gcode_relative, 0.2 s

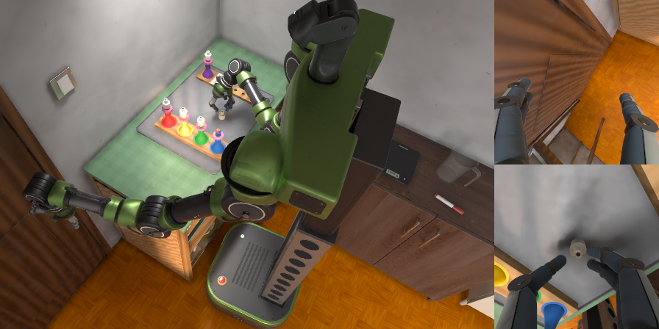R 440 -423 71, 0 0 -100, -71 -70 0, 30, tips 0 -24 145, 12 23 147, -12 23 147. L 707 354 145, 47 10 -88, -86 -18 -48, 126, tips 0 75 145, 12 -74 147, -12 -74 147. Base. Camera 4 596 1325, 14 -53 -84, -92 -39 9

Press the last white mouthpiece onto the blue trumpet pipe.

G4 P0
